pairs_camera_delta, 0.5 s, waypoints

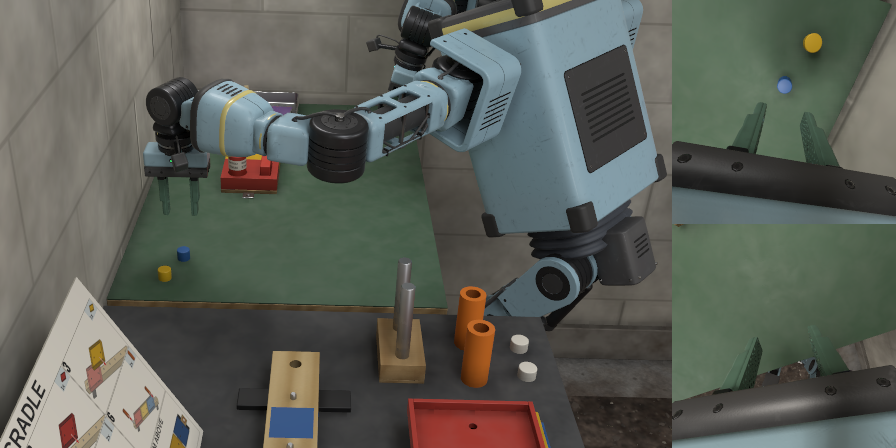R 118 -241 1921, -29 81 51, 15 -49 86, 54. L -286 -31 1607, -3 87 50, -100 -2 -2, 41. Base. Camera 898, 3 -86 -50

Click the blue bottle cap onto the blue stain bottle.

R: position x=+0 y=+0 z=+0 | L: position x=-2 y=+62 z=+23 rotation rx=-0.1 ry=-0.1 rz=+0.2 | base forward=+0 left=+0 turn_left=+0.0
